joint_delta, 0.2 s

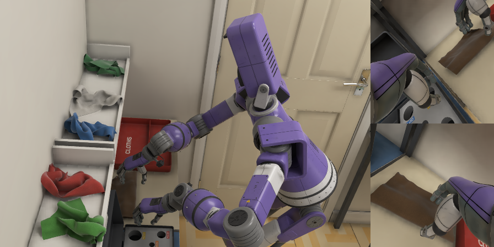R joints 69 13 -52 99 9 -89 52, 547 1 72, 0 0 -100, 100 1 0, 65, tips 15 7 124, 21 86 125, 4 86 126, -12 87 122. L joints 106 69 -107 126 19 -47 76, 478 205 82, 14 -3 -99, -96 23 -14, 27, tips 15 -26 124, 21 -68 125, 4 -68 125, -13 -68 122. Torso joints 376. Base. Camera 472 1266 1305, -7 -80 -59, -100 1 9

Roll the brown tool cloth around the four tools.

R498500498493498512498501t500502500i500500500m500500500r500500500 L500499500499501499500501t500500500i500500500m500500500r500500500 B500500500
